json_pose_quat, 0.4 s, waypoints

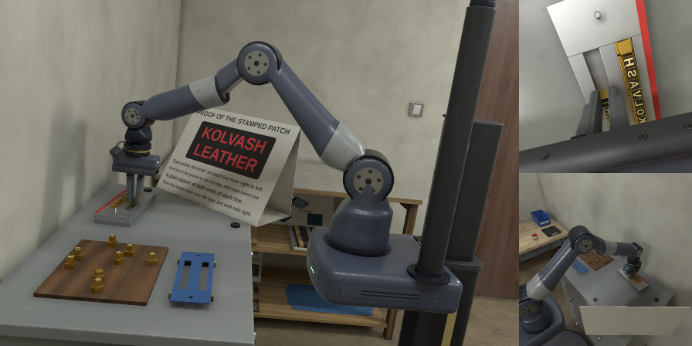R 643 -123 989, 1 0 -100, 100 -9 1, 11. Base. Camera 377 1059 1379, -5 -97 -23, -99 2 11
{"arm": {"position": [0.643, -0.123, 0.989], "rotation": [0.002, 0.738, 0.675, 0.005], "gripper": 0.011}, "base": [0.000, 0.000, 0.000]}

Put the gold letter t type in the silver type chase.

{"arm": {"position": [0.644, -0.124, 0.988], "gripper": 0.026}}
